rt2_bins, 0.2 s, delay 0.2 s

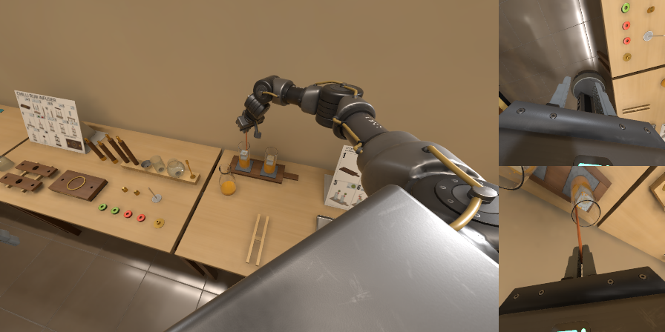R 720 -366 248, 45 0 -89, -1 100 -1, 5. L 505 394 383, 0 0 -100, 26 -96 0, 42. Base. Head -30 51. Camera 116 -38 834, 54 -31 -78, -50 -87 0

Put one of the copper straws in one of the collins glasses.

0 128 128 119 128 128 128 255 128 128 128 128 128 128 158 128 128 128 128 128
